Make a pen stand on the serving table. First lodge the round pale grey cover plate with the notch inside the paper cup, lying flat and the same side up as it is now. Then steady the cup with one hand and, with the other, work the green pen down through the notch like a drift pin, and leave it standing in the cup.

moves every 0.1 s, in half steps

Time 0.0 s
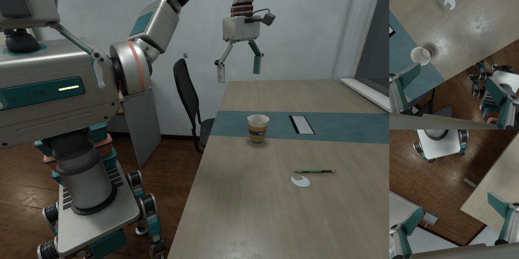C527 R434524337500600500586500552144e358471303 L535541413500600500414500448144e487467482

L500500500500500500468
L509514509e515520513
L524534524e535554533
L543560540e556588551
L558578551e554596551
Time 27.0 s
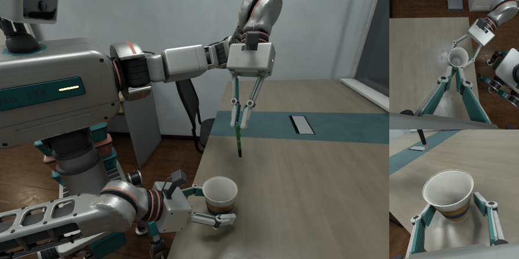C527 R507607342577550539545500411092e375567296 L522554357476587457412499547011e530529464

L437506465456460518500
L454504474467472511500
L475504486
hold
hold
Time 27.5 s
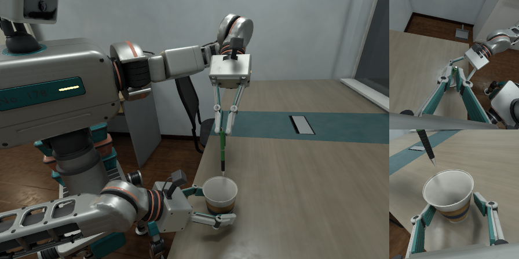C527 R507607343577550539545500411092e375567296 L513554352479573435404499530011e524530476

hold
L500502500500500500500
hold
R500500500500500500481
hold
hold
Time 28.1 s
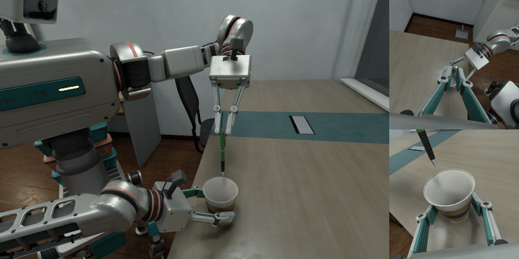C527 R507607342577550539545500411077e375567296 L513555353479573435404499530011e524530476

hold
L500504500
L498528502496500500500
L498556504494500501500
L497584508490500503500
L501596510488498503500
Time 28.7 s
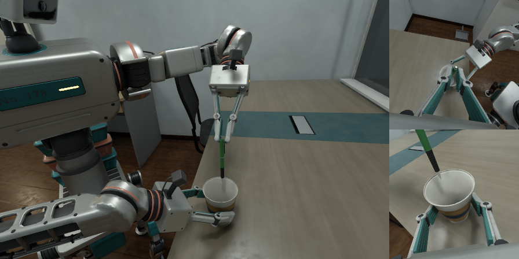C527 R507607343577550539545500411077e375567296 L513562353478571433405499530011e523530480

L503604510488498503500
L503602510488500503500
L503590510490500503500
L503574508492500503500
L503546506
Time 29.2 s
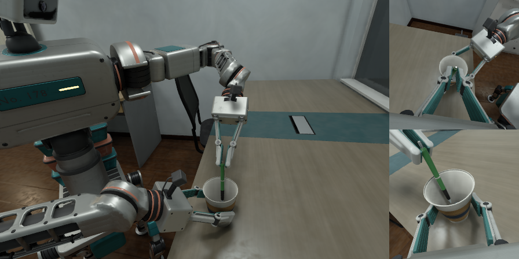C527 R507607343577550539545500411077e375567296 L513581355477565427404499530011e519530486

hold
hold
hold
hold
L500504500
L500508500
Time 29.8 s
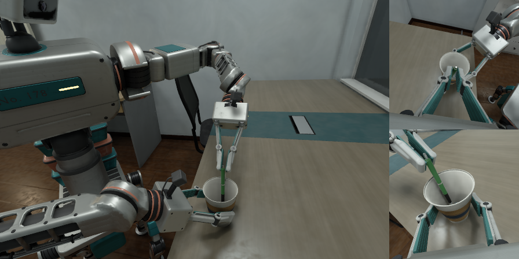C527 R507607343577550539545500411077e375567296 L513584355477564427404499529011e519530486

L500512500
L500514500
L500514500
L500514500
L500514500
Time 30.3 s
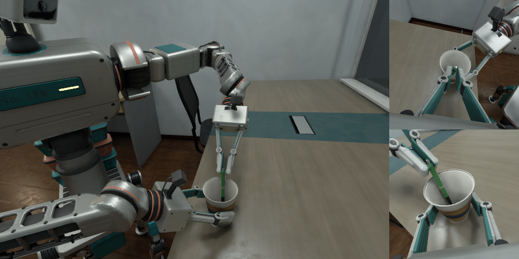C527 R507607343577550539545500411077e375567296 L513587355476564427404499529011e519530485

L500514500
L500514500
L500500500
hold
hold
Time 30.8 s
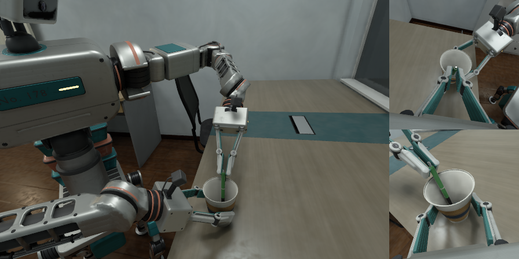C527 R507607343577550539545500411077e375567296 L514588355477564426404499529011e519530485

L498500500
hold
hold
R500500500500500500535 L500500500500500500540
L500500500500500500540
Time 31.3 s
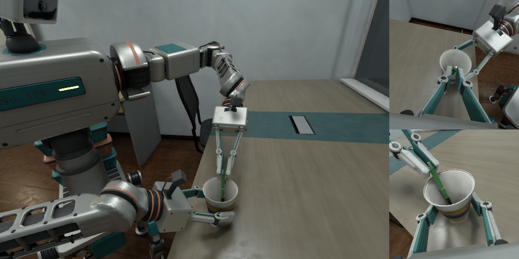C527 R507607343577550539545500411077e375567296 L513588355477564427404499529011e519530485

L500500500500500500540
L500500500500500500540
L500500500500500500540
L500500500500500500540
L500500500500500500540
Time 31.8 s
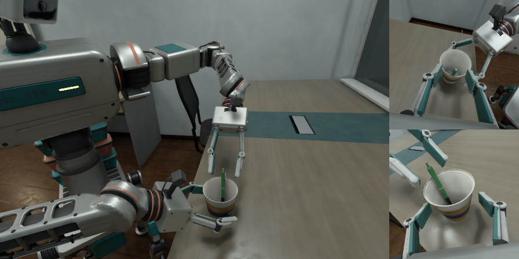C527 R507607343577550539545500411112e375567296 L513588355477564427404499529069e519530485

L500500500500500500540
L500500500500500500526
hold
R496498498 L500500498502500500500
R481488490 L497500492510500499500
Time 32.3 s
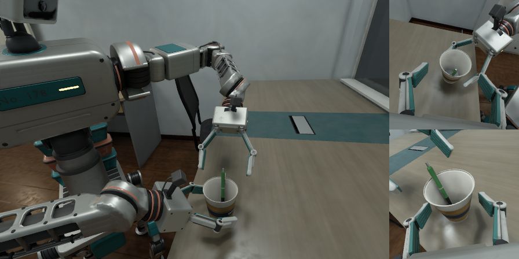C527 R507607342577550539545500411112e375567296 L513588355477564427404499529118e519530485

R460474479 L491500483520500496500
R439456467 L486500473533502491500
R423442459 L485500467541500485500
R417426457 L487500461546500484500
R417418459 L487500461548500482500
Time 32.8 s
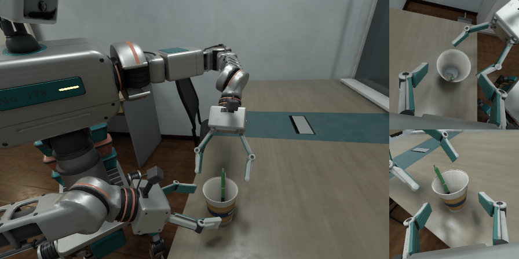C527 R495599336577550539545500411112e364562286 L511588350481580443405498530118e526533472

R427420464 L487500461547500484500
R440432473 L489506465544500484500
R463456483 L492524475533500489500
L495540486519500492500
L498538496
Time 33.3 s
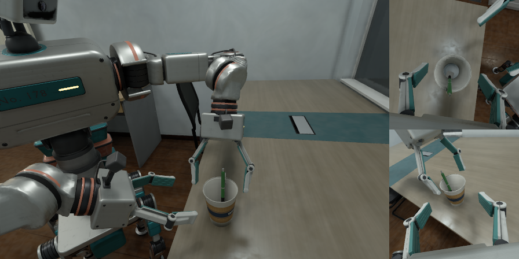C527 R484586331577550539545500411112e353556278 L509591344489593466405499530118e533537448

L498524500502500498500
R498500500
hold
hold
hold
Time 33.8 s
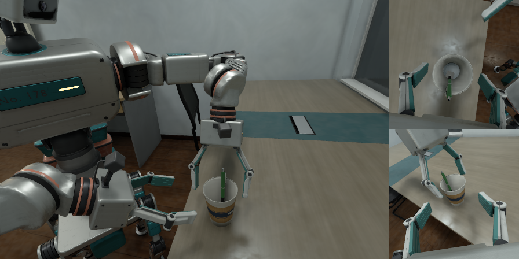C527 R484586331577550539545500411112e353556278 L508594343490594467405500530118e533538447

L500500500500500500466
hold
hold
hold
hold
hold
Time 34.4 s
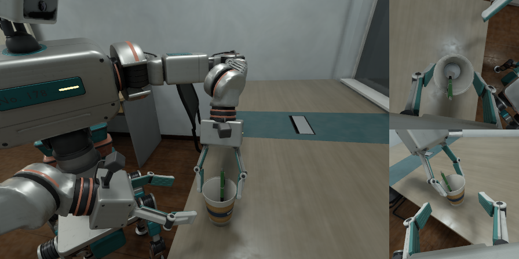C527 R484586331577550539545500411112e353556278 L508594343490594467404500530088e533538447

L504490504500500500495
L509470515500502500500
L523458540500504500500
L540462574500510500500
L556476605500514500500
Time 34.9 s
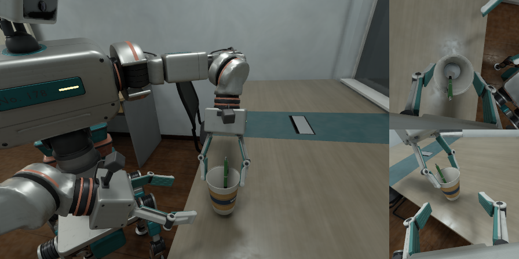C527 R484586331577550539545500411112e353556278 L513588351489594467405500533088e533535453

L564490622500516500500
L566496626502516500500
L566500626502516500500
L568500626502516500500
L570500628502516500500
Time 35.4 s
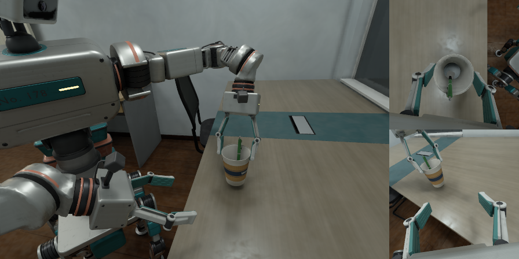C527 R484586331577550539545500411112e353556278 L526587377485594469410500543088e524531478

L568498628502516500500e445486588
L568500628502516500500
L568500626500518500500
L568502628500518500500
L568500628502516500500
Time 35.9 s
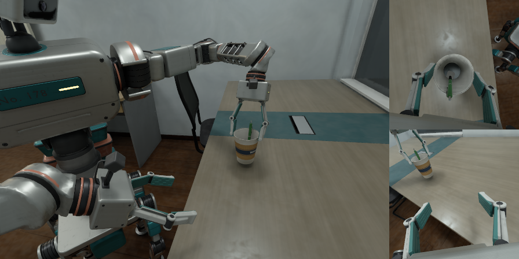C527 R484586331577550539545500411112e353556278 L539587400481594470415500553088e512528494

L568500628502516500500e460496543
L568500626502516498500e467500533
L568500626502516498500e474502526
L566502626502516498500e480500518
L564502624502516500500e485498513
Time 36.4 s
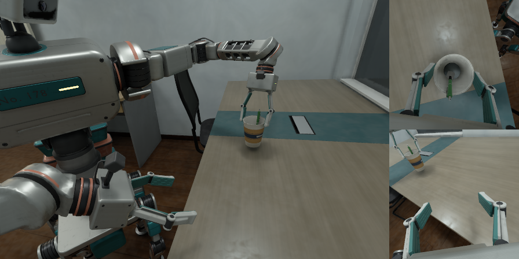C527 R484586331577550539545500411112e353556278 L554587429478594473422500563088e505527501

L557512609500514500500e491500507
L543526584500512500500e496506504
L528538552
L514538525
L507530509
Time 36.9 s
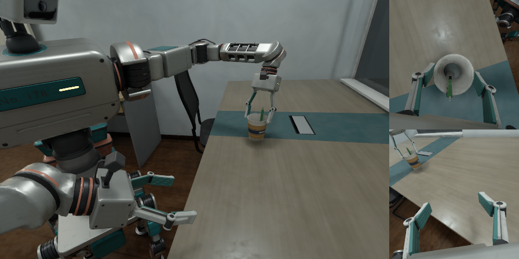C527 R484586331577550539545500411112e353556278 L562593443476594475427500568088e505528502

hold
L500506500
hold
hold
L500504500500500500524
hold
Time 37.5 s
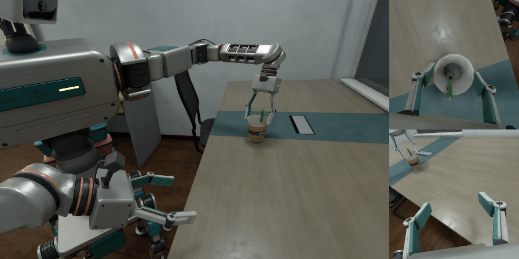C527 R484586331577550539545500411112e353556278 L562594443476594475427500568088e505528502

hold
hold
hold
hold
L502488502
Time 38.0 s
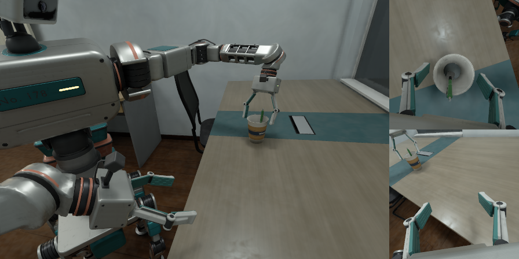C527 R484586331577550539545500411112e353556278 L562594443476594475427500568112e505529502

L505468506
L509440509
L511418511
L511412509
L507418507e507486493
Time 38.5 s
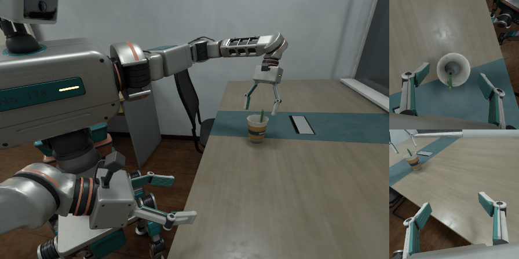C527 R484586331577550539545500411112e353556278 L563583445477594475427500568112e505526502

L504438502e504492494
hold
L500486500
hold
hold
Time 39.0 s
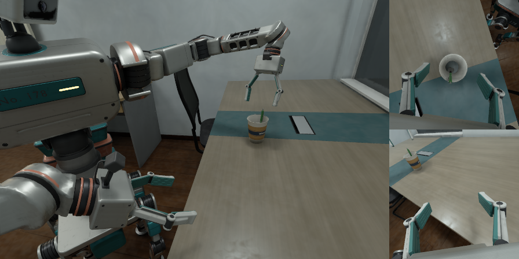C527 R484586331577550539545500411112e353556278 L564575445476594475427500568112e506525501

hold
hold
hold
hold
hold
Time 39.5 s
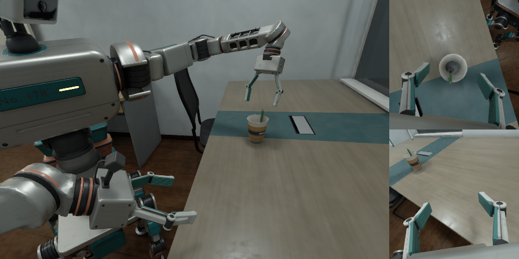C527 R484586331577550539545500411112e353556278 L564575445476594475427500568112e506525501

hold
hold
hold
hold
hold
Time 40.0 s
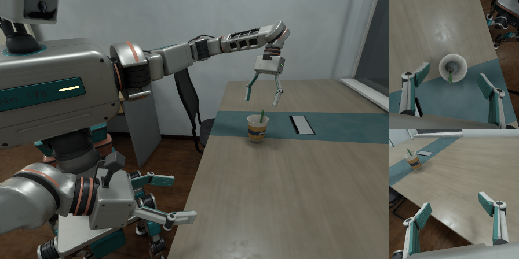C527 R484586331577550539545500411112e353556278 L564575445476594475427500568112e506525501

done
